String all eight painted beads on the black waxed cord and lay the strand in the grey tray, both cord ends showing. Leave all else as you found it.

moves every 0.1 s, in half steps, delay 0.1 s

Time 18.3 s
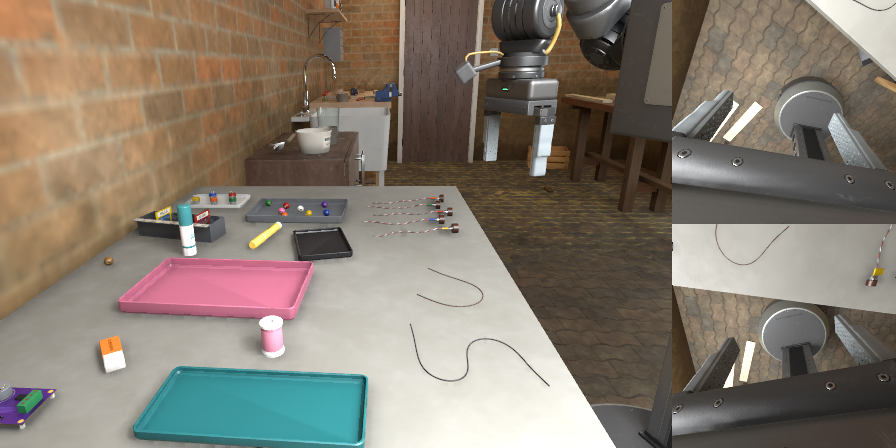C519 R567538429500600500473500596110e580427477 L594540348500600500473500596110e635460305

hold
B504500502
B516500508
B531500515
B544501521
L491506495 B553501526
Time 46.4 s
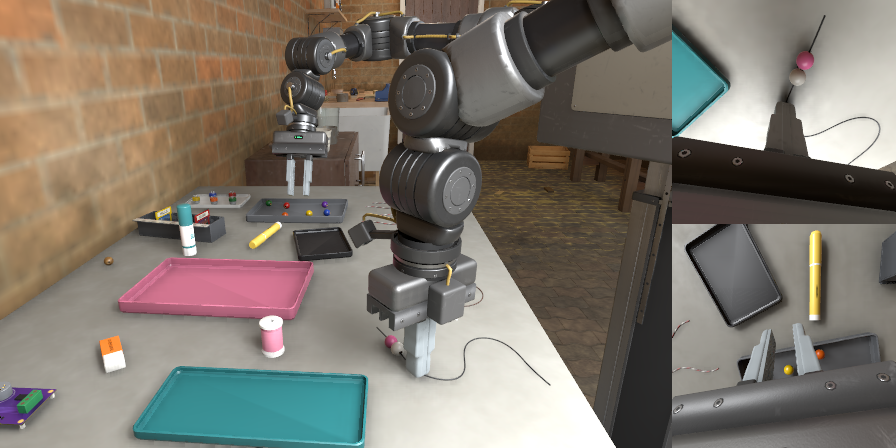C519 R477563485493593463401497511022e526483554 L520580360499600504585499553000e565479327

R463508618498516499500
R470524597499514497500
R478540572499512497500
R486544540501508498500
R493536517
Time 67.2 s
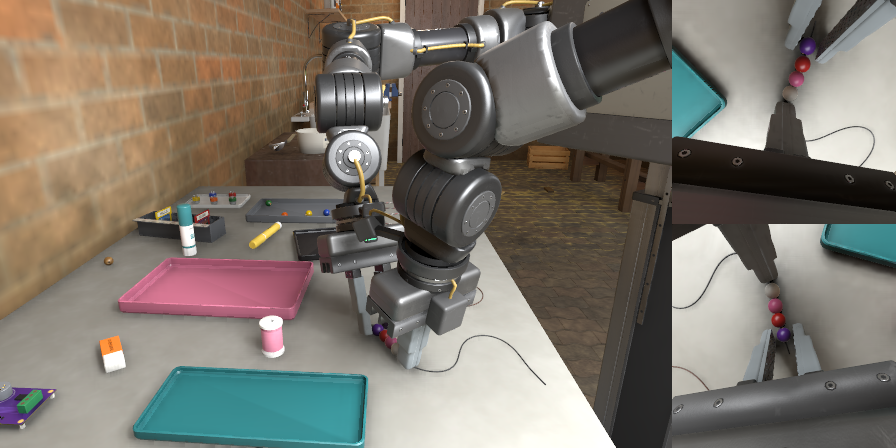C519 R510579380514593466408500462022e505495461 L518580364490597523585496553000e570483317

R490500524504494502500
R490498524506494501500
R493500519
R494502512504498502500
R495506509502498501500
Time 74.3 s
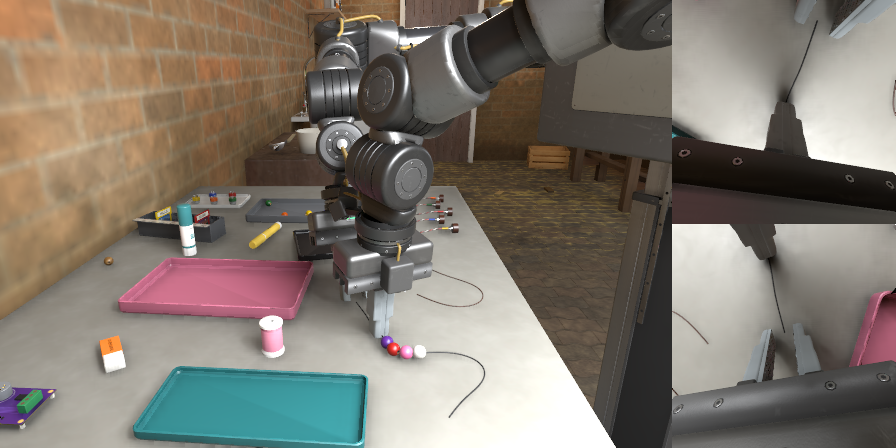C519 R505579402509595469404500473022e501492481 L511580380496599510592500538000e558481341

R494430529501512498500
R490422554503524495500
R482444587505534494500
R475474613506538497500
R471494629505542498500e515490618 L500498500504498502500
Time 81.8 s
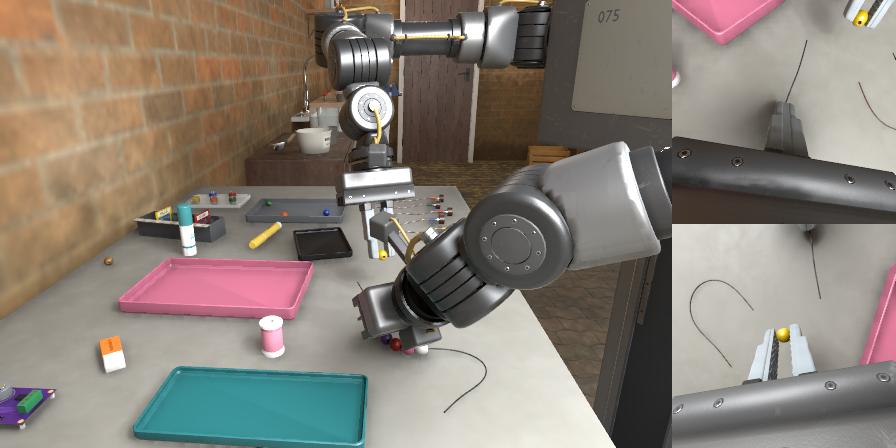C519 R515568412509594467404500473015e501487494 L510578381472566570593500537000e581503306

R483506498494500499500
R464512495488498496500
R453518496482500495500
R450520492480500494500 L498500499
R468520488482500495500
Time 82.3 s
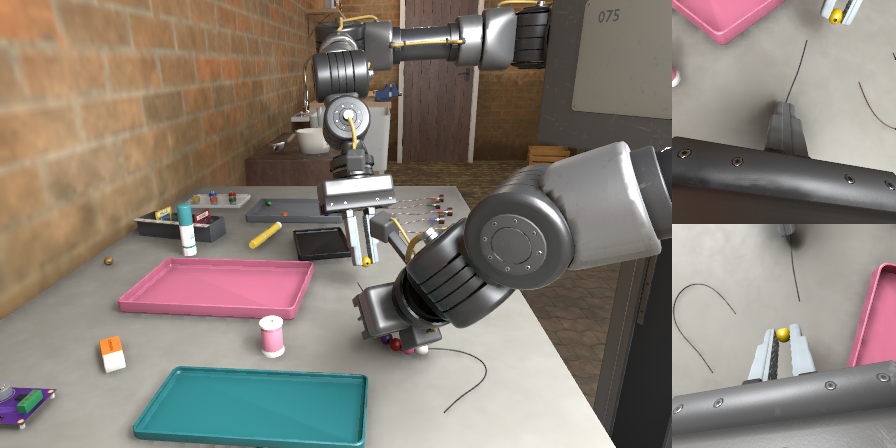C519 R507571412512590458404500472015e501491499 L510578381472566570593500537000e581503306

R487516486484500496500
R498510490
hold
hold
hold
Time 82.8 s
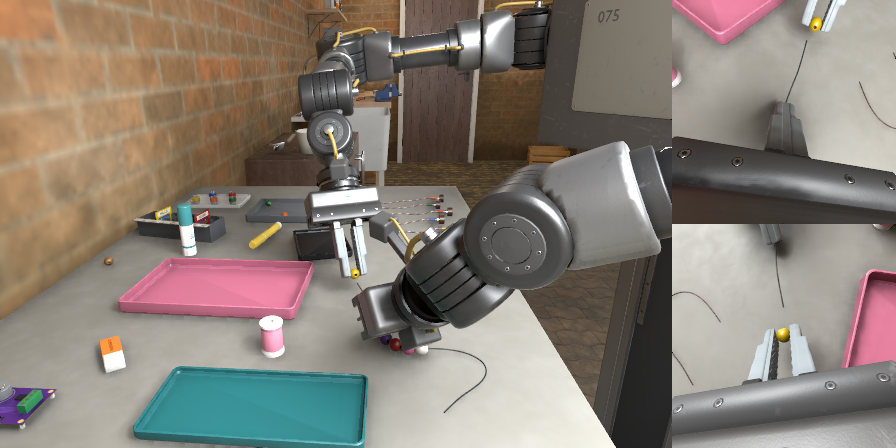C519 R504574409514586451404500472015e502497502 L510578381472566570593500537000e581503306

hold
hold
R499498497504500502500
R498498495510500503500
R500500491516500504500e493474453
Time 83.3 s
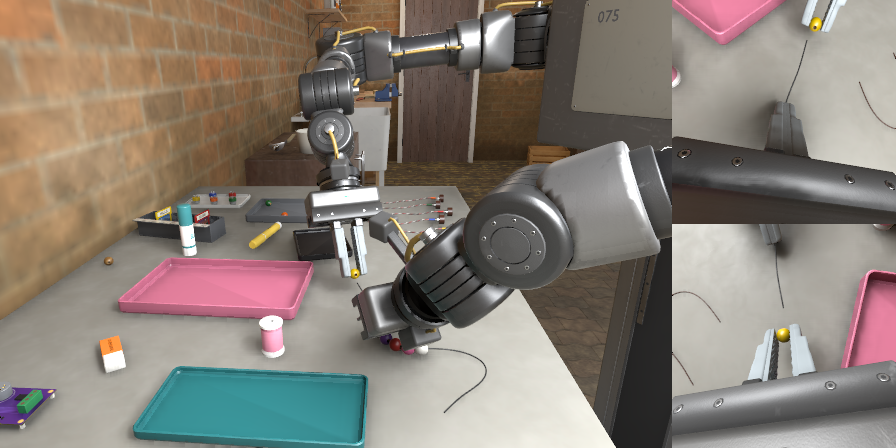C519 R504574409514587452404500472015e502496501 L510578381472566570593500537000e581503306

R499502488521500507500
R498500487523500508500
R499500488523500508500
R500498491518500505500
R501500494514500503500
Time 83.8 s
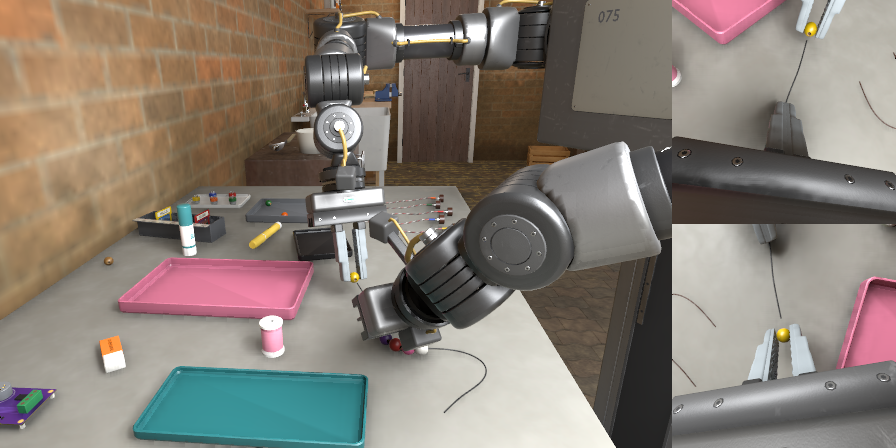C519 R504574406509595469404500472015e501490487 L510578381472566570593500537000e581503306

R499500497
hold
hold
R503500495
R506500489
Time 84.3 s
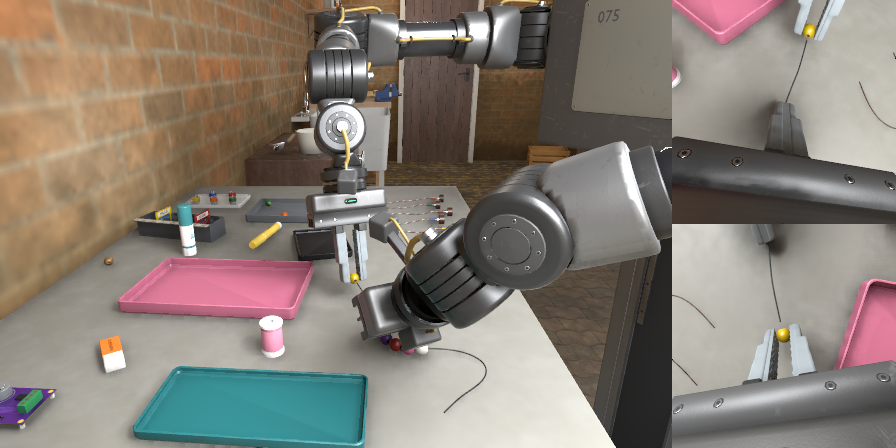C519 R504574405508596474404500472015e501488481 L510578381472566570593500537000e581503306

R506500485
R503502486
R504506484 L500502500491500495500
R506510480497502501500 L500504500480500490500
R506512480496502500500 L500502500476502490500
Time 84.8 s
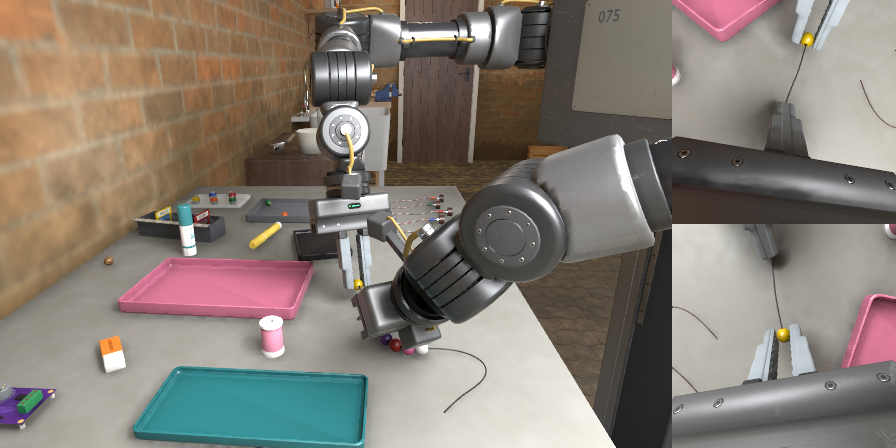C519 R505575401508596474404500472015e502489478 L510578380474569567593499537000e580502306

R506512480 L503504499476502490500
R507512479496500498500 L503504499476500490500
R508512477 L501502498474500489500e465458541
R507512479497502501500 L501502498474502489500
R503510481497502501500 L500502500479502489500
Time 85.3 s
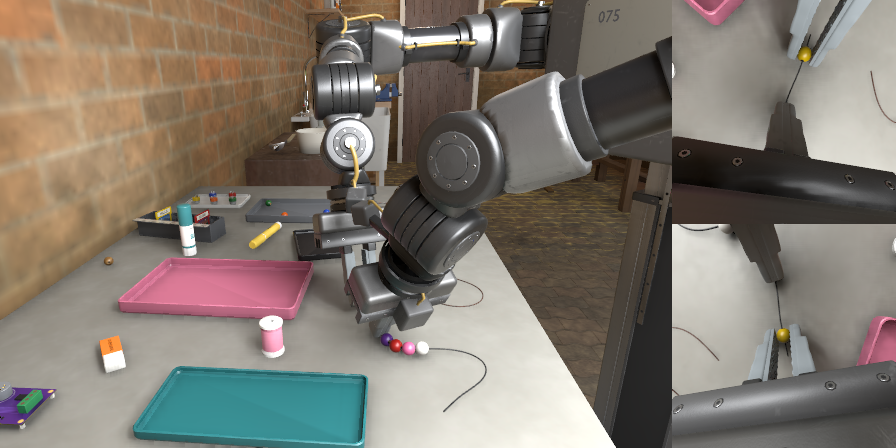C519 R507578396509595471404500473015e502492474 L511579380481584552593498537000e572492314

R503506490 L501502498486500493500
R503502495
R501500498
hold
hold
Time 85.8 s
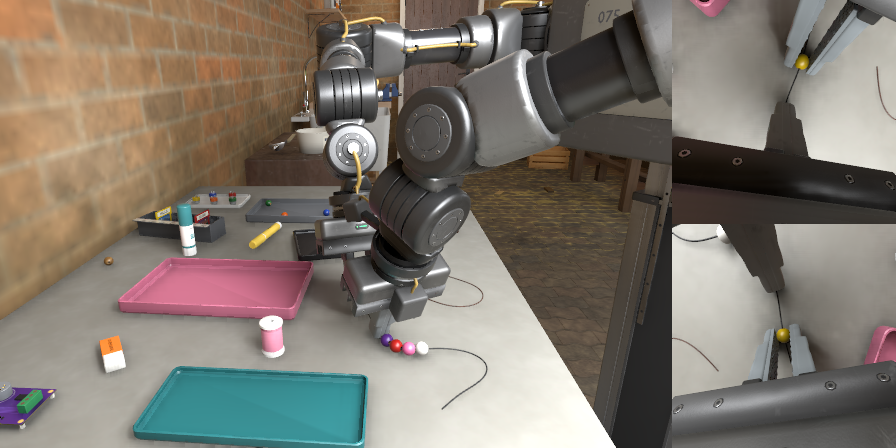C519 R507579393508595470404500474015e503494472 L511580380486590542593497536000e568488320

R499500502500500500510
R500500500500500500507
hold
hold
R500496500
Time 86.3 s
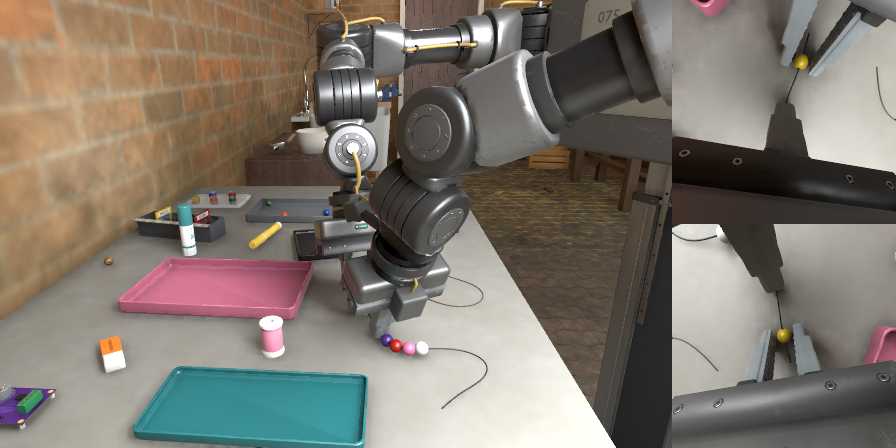C519 R507579393508595470404500474022e503494472 L511580380486590542593497536000e568488320

R501476503
R501452507e498466512
R497432528499492502500e494446533
R493424553500482504500
R486444587500476504500
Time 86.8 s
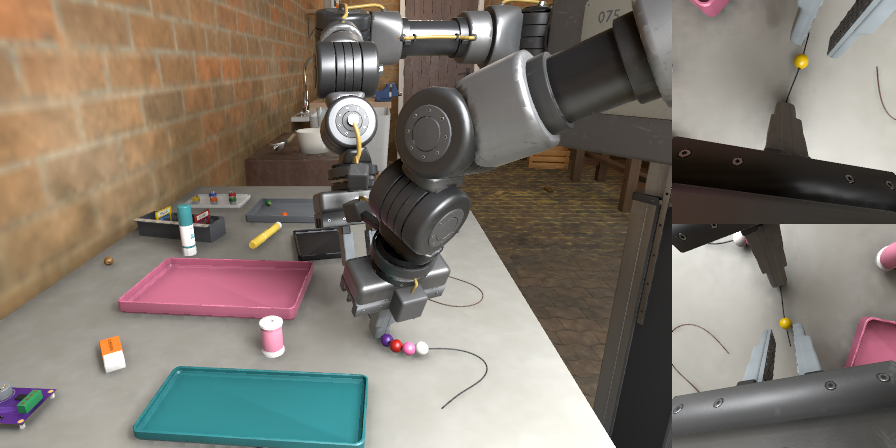C519 R507571395508595470404499472022e502487475 L511580380486590542593497536000e568488320

R484474613501470503500 L499500502498500499500
R482494626503468499500 L499502502490500497500
R482500626504466497500e508486601 L499502502480500494500
R483500629504466497500e515486593 L501502498473500491500
R486500626504466497500e518484586 L501502498472498492500
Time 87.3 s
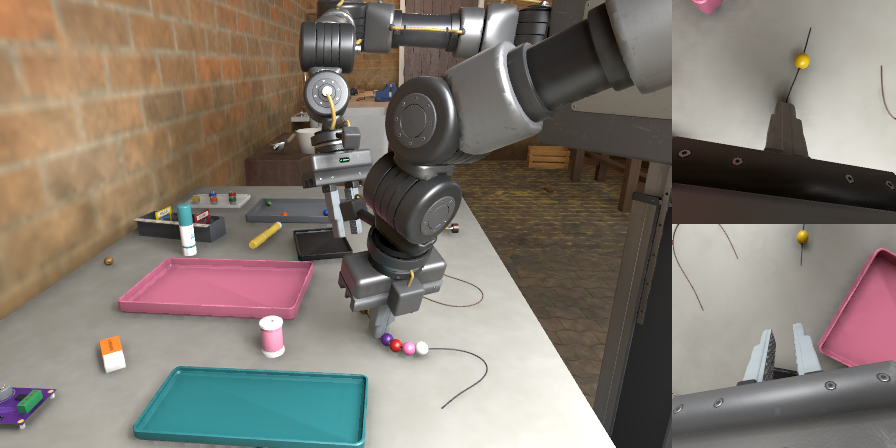C519 R502563427515595474417498445022e502480501 L511580380489594534593498536000e566486324

R485500628503466495500 L501502498472500492500
R485500625504466493500 L499502497473500491500
R483500624504466493500 L501502498475500492500
R484500627502466492500 L501500498475500492500
R485500625501466494500 L501498498484500496500
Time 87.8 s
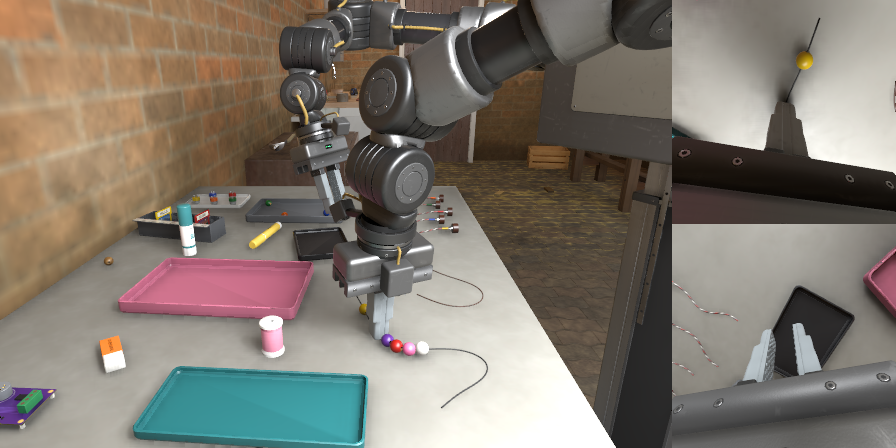C519 R497563461527595483438503421022e507477522 L511581379497599510593499537000e559481340

R485500625500466496500e523486543 L502500501494500499500
R485500625498468495500e521488538
R484504618496468495500e519490533
R487524599495468497500e511504522
R490540571496472500500
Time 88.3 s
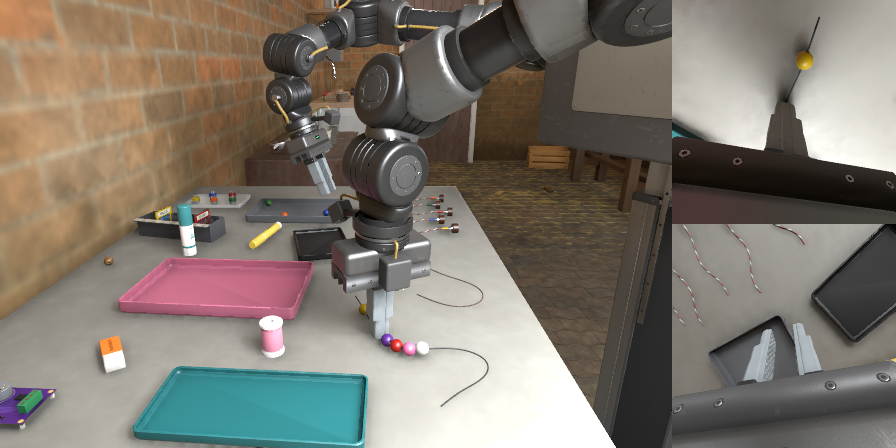C519 R493564494535593489465502406022e513475535 L511581379498600505593500537000e557480345

R492544541497482501500
R495538518497492501500
R500522504500498500500
hold
hold
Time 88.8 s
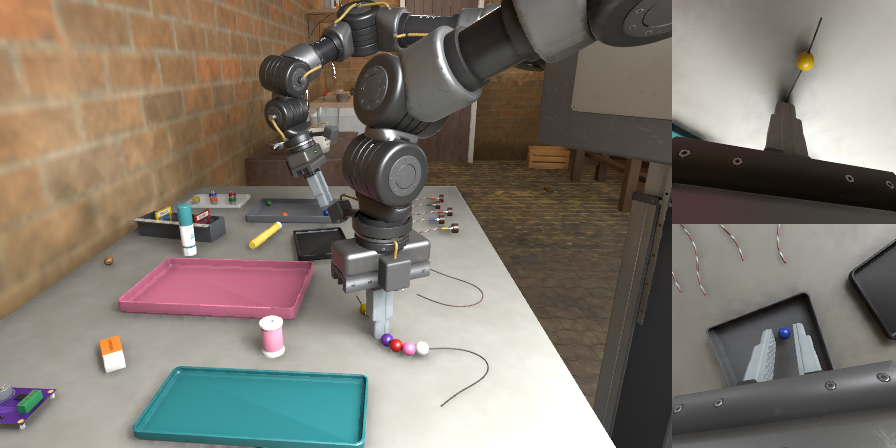C519 R492573502537592491476500403022e513479536 L511581379498600505593500537000e557480345

hold
R499514502503500508500
R498526504505502516500
R500526504502502513500
R499520502
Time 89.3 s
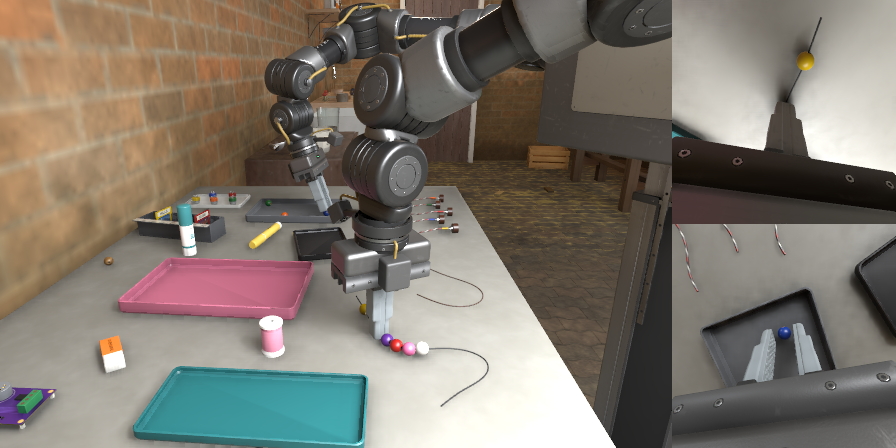C519 R492576502530595492475500403022e514480538 L511581379498600505593500537000e557480345

R500514500
R499506497500500500488
hold
hold
R502500501
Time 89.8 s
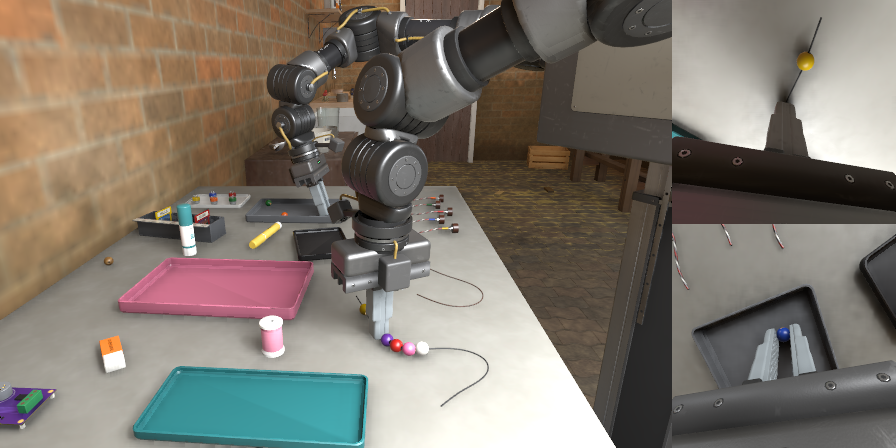C519 R491579502529595492475500403015e515482539 L511581379498600505593500537000e557480345

R500496500
R501478494
R503454486502502501500
R506432463503510499500
R510426438503520499500e497462485
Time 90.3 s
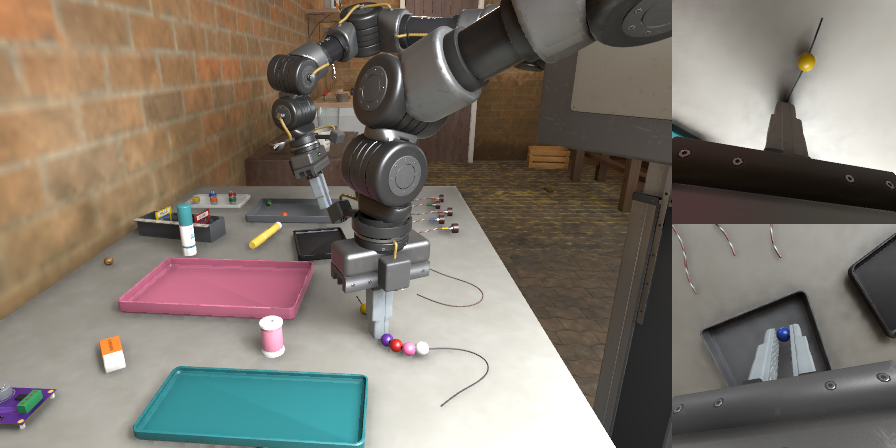C519 R492572500529595492473500404015e515479539 L511581379498600505593500537000e557480345

R512450407501528498500
R515476381498534499500
R516494371496536498500
R516498371492536498500
R516500369488536498500e478516459
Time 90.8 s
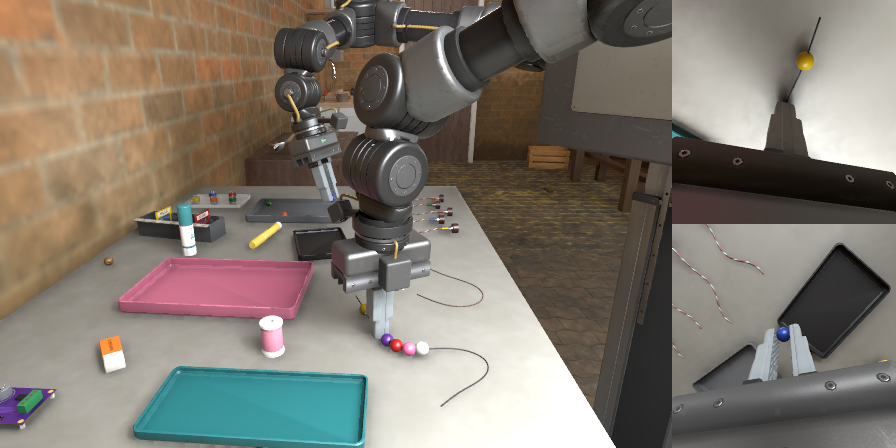C519 R495563476527595485450501413015e512475532 L511581379498600505593500537000e557481345

R516500369487536500500e479516458
R516500366485538499500e479522458
R516500366484538496500e479526453
R516498366485538494500e479528446
R516504371486536493500e480534440 L500500500
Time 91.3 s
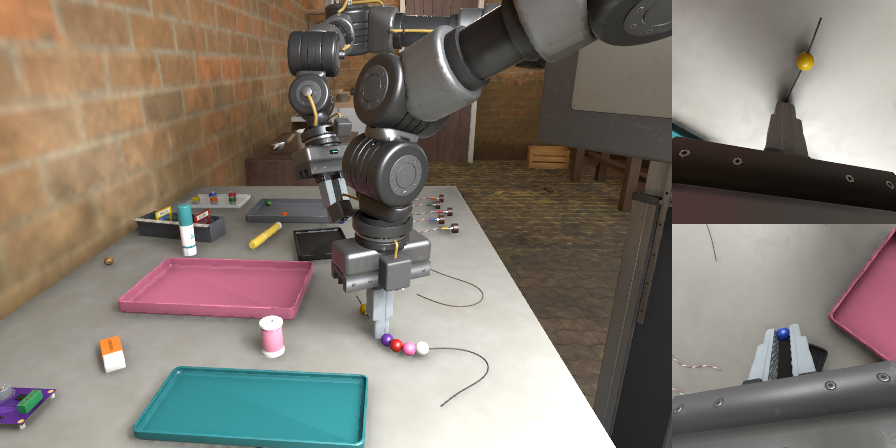C519 R500563441521592467424494435015e506480519 L511580379498600505593500537000e557480345

R515524377487534491500e481540433
R512546396489532492500
R507562429492532489500
R503568463495528488500
R501554485497520492500
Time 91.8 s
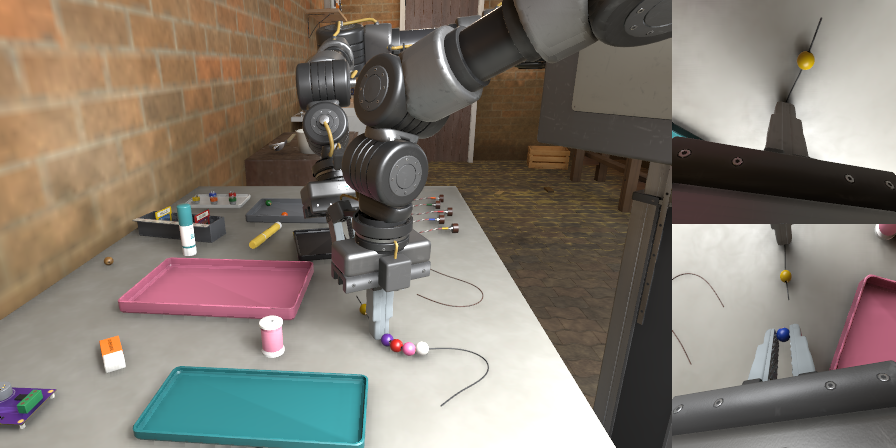C519 R503571412516587453408496462015e502492503 L511581379498600505593500537000e557480345

R501534494499510497500
R499516497
hold
R500502500
hold
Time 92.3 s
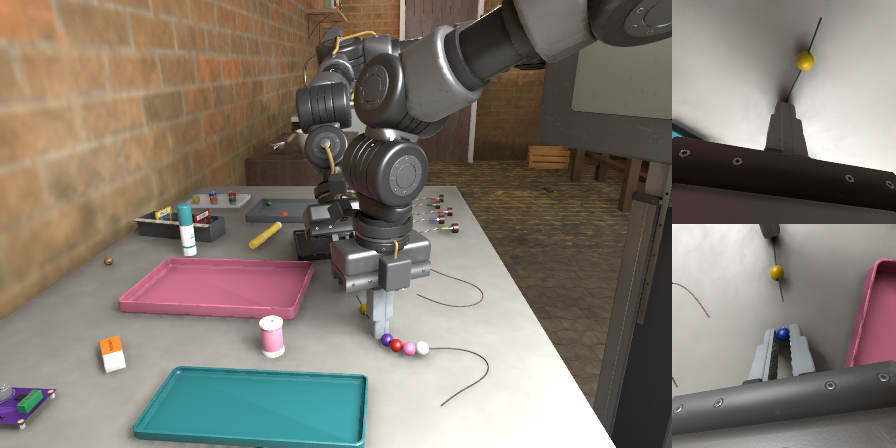C519 R503579410515586451404500471015e502499502 L511580379498600505593500537000e557480345

R502496501
R504480502506500501500
R512464504512500504500
R528464508518500505500
R545472510520500506500
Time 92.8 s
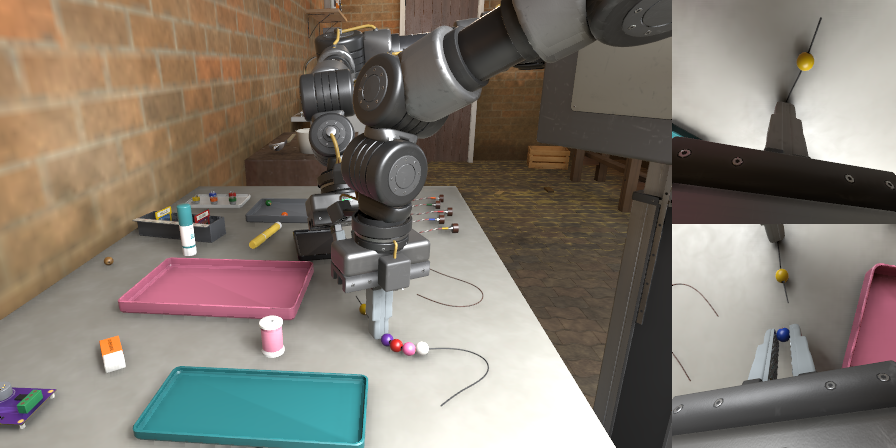C519 R505574410513589455404499471015e502495500 L511581379498600505593500537000e557480345

R547484509520500506500
R538496509516500504500e497474467
R522502505
hold
hold
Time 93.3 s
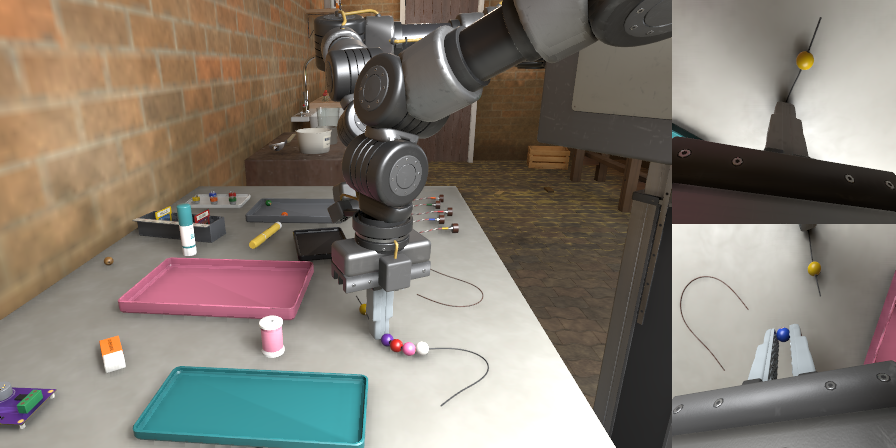C519 R514572412510594467404500471015e501488493 L511581379498600505593500537000e557480345

hold
hold
hold
hold
R483508498496496498500
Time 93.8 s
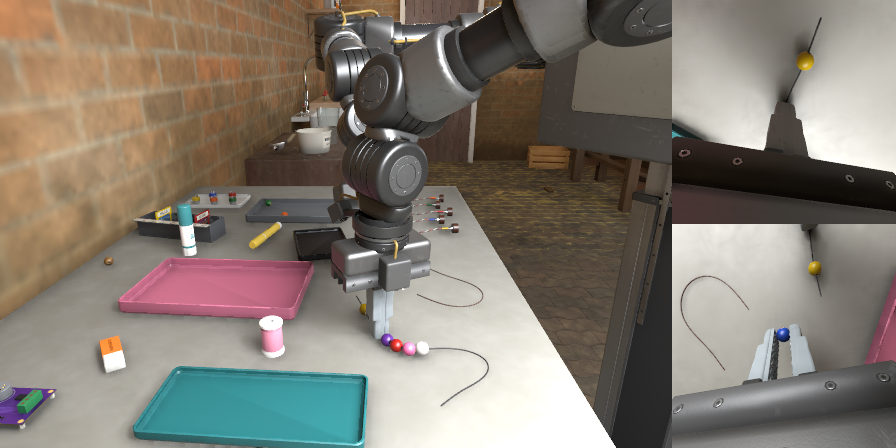C519 R514572412510594467404500471015e501488493 L511580379498600505593500537000e557480345

R462516496490494497500
R446522492482492495500
R446524490479492493500
R464522488480494494500
R483518485484494496500
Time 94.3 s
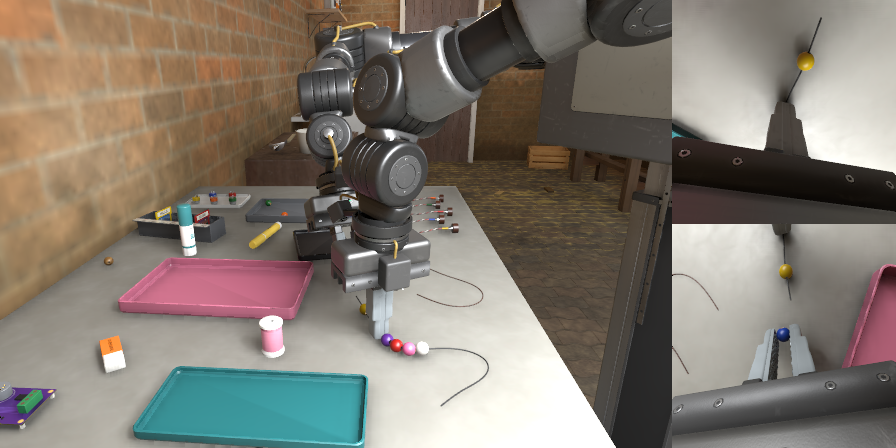C519 R504577410517588456406500465015e501494498 L511581379498600505593500537000e557480345

R497510489
hold
hold
hold
R501500498504500500500
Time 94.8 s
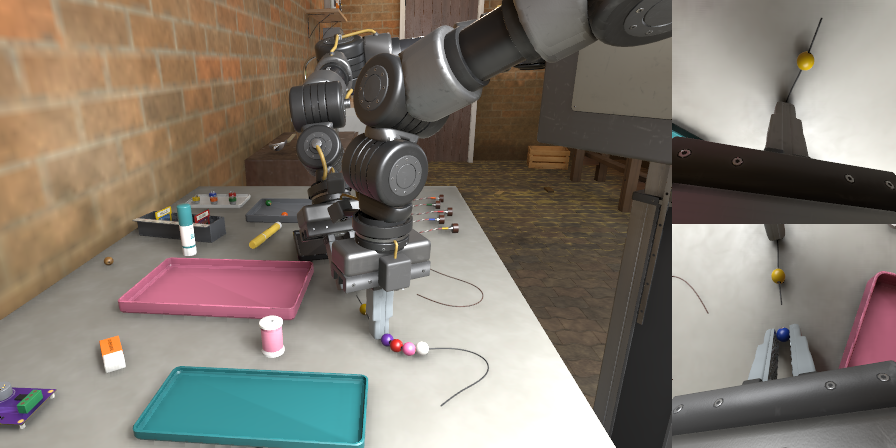C519 R503579409519586452407499463015e502498499 L511580379498600505593500537000e557480345

R501500494508502502500
R501500489515502506500
R501500489520502508500
R502498488522504509500
R503500490522504509500
